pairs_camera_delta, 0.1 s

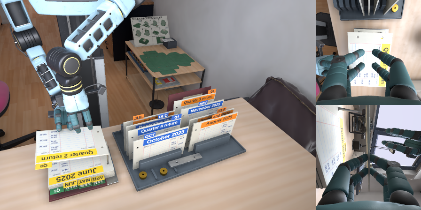R -322 86 798, 37 50 -78, 16 -86 -48, 0, tips 19 -6 130, 19 7 130, -19 7 131, -19 -6 130. L -237 62 730, 2 79 62, 39 56 -73, 15, tips 19 16 131, 19 -16 131, -19 -16 131, -19 16 131. Base. Camera 1438, 6 -81 -59

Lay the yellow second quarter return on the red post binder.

R: position x=+13 y=+1 z=+8 rotation rx=+0.4 ry=+0.2 rz=+0.4 thumb thumb_x=+0 thumb_y=+25 thumb_z=-16 index index_x=+0 index_y=-37 index_z=-29 middle middle_x=+0 middle_y=-34 middle_z=-25 ring ring_x=+0 ring_y=+35 ring_z=-26 | L: position x=+0 y=+0 z=+0 grip=+1 thumb thumb_x=+0 thumb_y=+0 thumb_z=+0 index index_x=+0 index_y=+0 index_z=+0 middle middle_x=+0 middle_y=-1 middle_z=+0 ring ring_x=+0 ring_y=-1 ring_z=+0 | base forward=+0 left=+0 turn_left=+0.0
